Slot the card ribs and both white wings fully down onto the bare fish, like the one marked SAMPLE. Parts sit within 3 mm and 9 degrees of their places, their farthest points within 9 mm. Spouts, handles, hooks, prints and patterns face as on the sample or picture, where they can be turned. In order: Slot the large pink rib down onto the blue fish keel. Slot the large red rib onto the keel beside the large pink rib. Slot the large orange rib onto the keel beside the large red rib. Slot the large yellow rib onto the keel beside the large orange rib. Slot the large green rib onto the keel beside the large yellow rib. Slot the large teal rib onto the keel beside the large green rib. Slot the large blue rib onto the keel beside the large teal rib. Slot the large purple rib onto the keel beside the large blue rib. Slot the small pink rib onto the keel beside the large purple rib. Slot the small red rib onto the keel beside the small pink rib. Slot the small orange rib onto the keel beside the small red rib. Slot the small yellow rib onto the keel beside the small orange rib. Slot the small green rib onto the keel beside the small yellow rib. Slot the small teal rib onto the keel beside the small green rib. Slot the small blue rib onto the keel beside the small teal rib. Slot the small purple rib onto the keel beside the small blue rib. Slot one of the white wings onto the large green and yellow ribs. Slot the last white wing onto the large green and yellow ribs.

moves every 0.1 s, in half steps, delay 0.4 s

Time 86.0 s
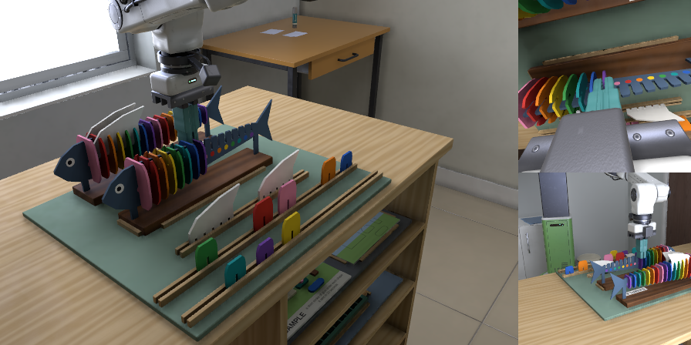C528 R466590445501600500565500576003e511505380

hold
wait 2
R500498500
hold
hold
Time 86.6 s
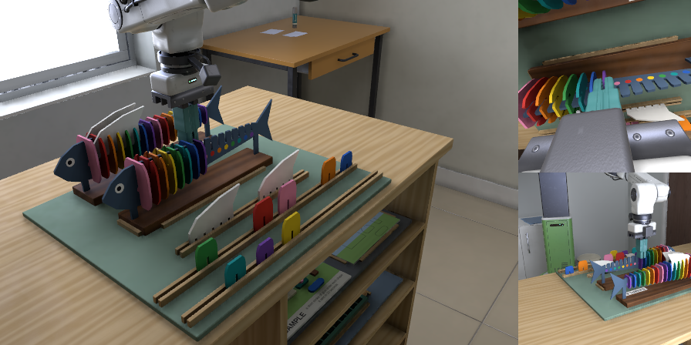C528 R466590445501600500565500576007e511505380

hold
R500486500
R500470500500502500500
R502460498500506500500
R506462497500514500510
R513474495500524500500
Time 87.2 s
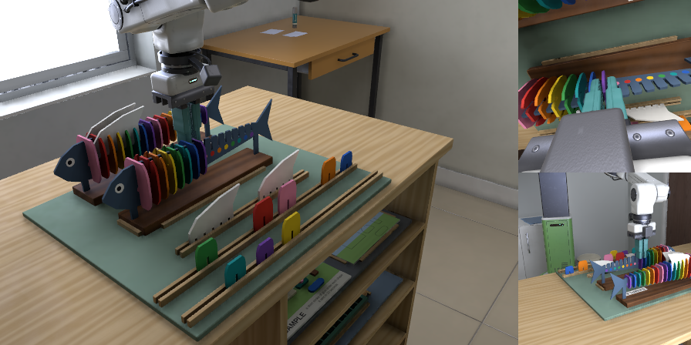C528 R467590445501600500565499576010e511505380

R517488492500532500500e498488482
R525498489500538500500e501492476
R532500485500538500500e503496472
R538500484500538500500e506498466
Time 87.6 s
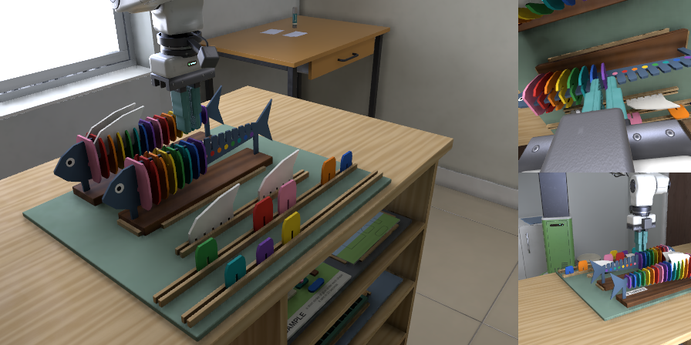C528 R467582444500600500571500570010e510502377

R542500482500538500500e506498464
R545500479500538500500e508498461
R547502477500536500500e508496463
R551506479500536498500
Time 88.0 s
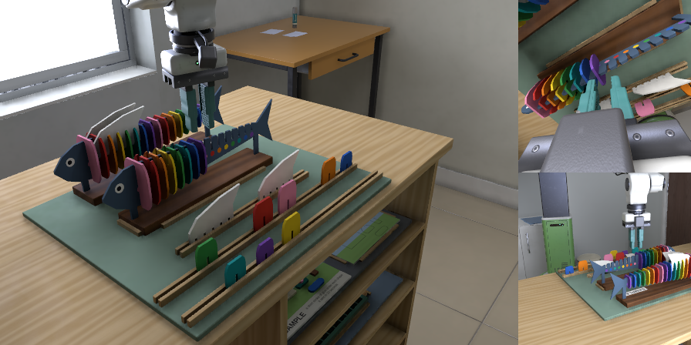C528 R473581442500600500587500548020e510500372

R551510479500538498500
R551514477500538500500
R551516477500538500500
R551520477500538500500
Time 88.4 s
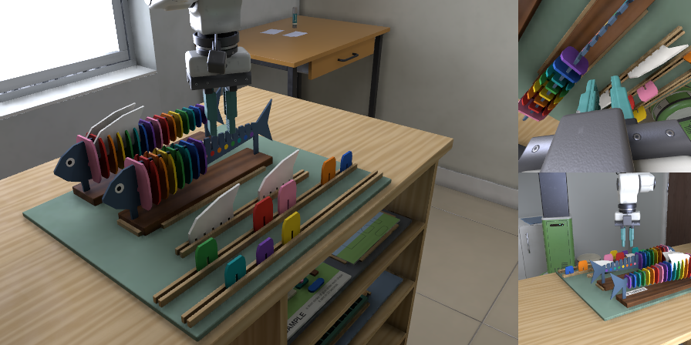C528 R482582438500600500597500525020e512500364

R549522477500538500500
R547524479500538500500e508500481
R544524481500536500500e506496485
R542522480498536500500
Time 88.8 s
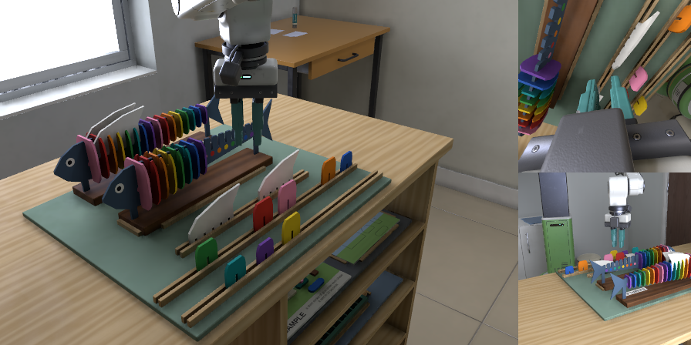C528 R494585432500600500600500493020e514500357

R536520482498538500500
R530518487500538500500
R523514490500536500500
R517510492500530500500
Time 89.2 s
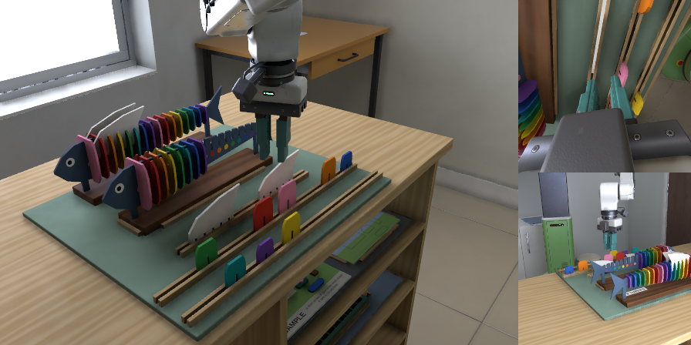C528 R503590429500600500595500469020e516500352

R511506495500524500500
R504502498500514500500
hold
hold
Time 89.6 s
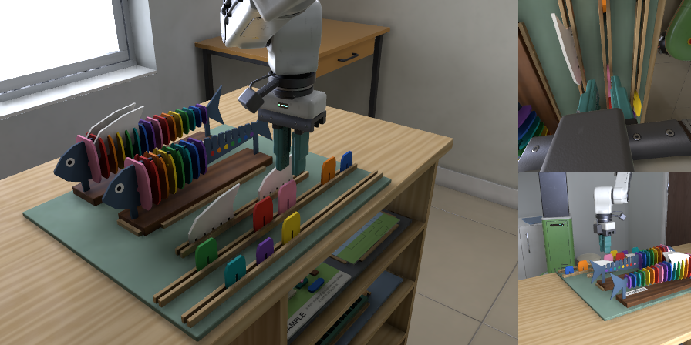C528 R510594425500600500581500441020e517500351

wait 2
R502508500
R502518498
R500524498
R500524500500500500480
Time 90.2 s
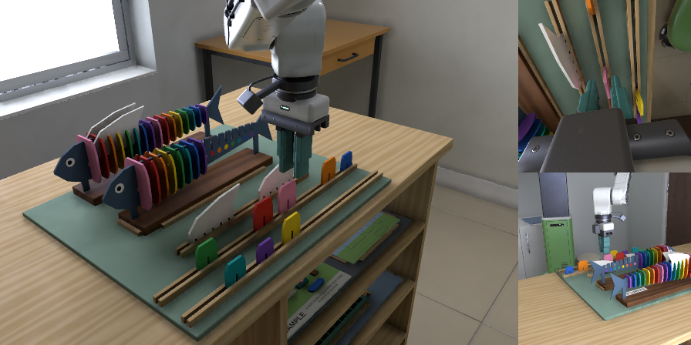C528 R511595425500600500575500434020e517500351

R500518500
R500512500
hold
hold
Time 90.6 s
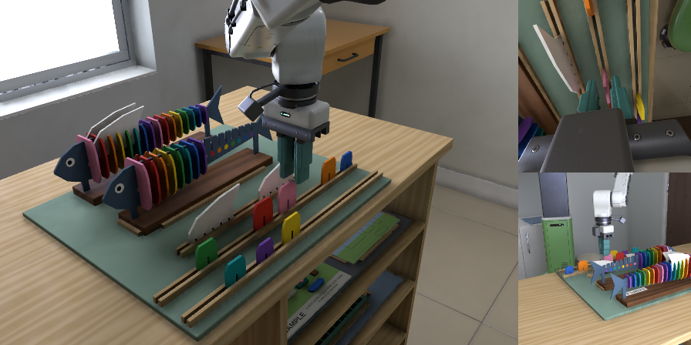C528 R511598425500600500576500435020e517502351

hold
hold
hold
hold
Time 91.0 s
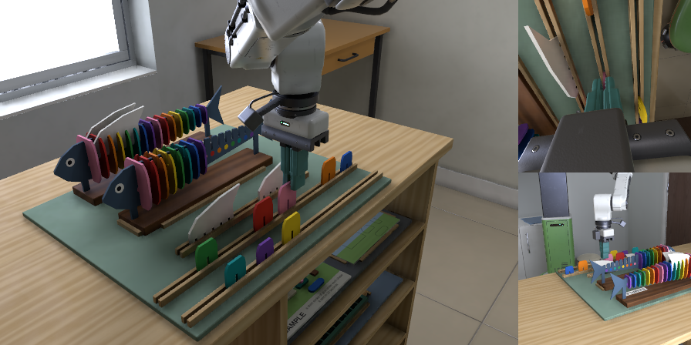C528 R511601425500600500576500434004e518503352

R500484500
R500466500500498500500
R498444502500492500500
R496426504500484500500
R489416507500474500500e489456491
R483416508500466498500
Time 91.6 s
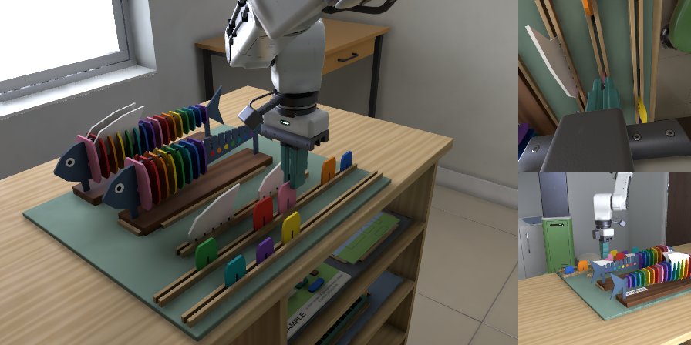C528 R511600425500600500575500434003e517503352

R476424514500464498500
R470438517500462500500
R464464520500462500500
R459484522500462500500
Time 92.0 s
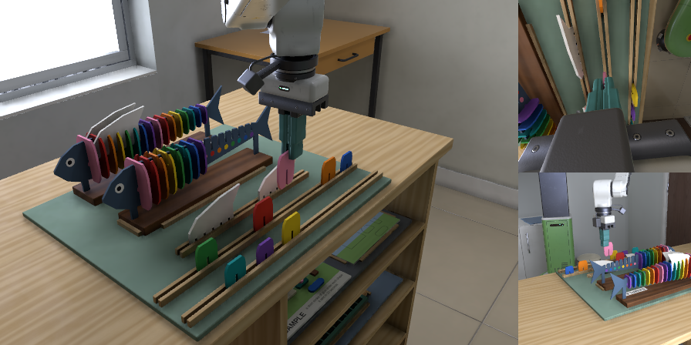C528 R510585426499600500583501444003e516495349

R457496524500462500500
R457498526500464500500
R455500525500464500500e488504533
R455500525500462500500e488502535
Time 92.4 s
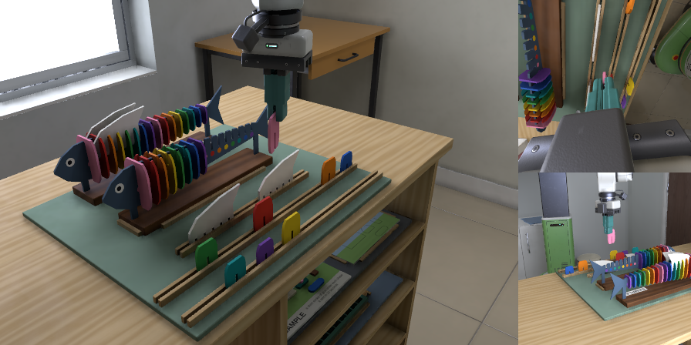C528 R503572429500600500595500469003e514490350

R453500527500462502500
R453502527500464502500
R455502525500464500500
R455502525500462500500
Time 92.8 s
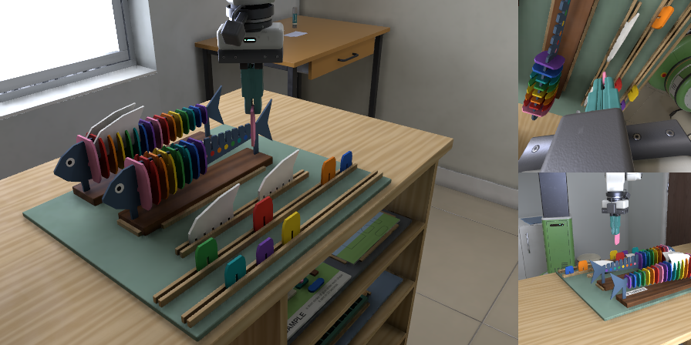C528 R494571434501600500600499497003e512492356

R457504524500462502500
R459504524500462502500
R462502520500464500500
R466502518500464500500e495498530
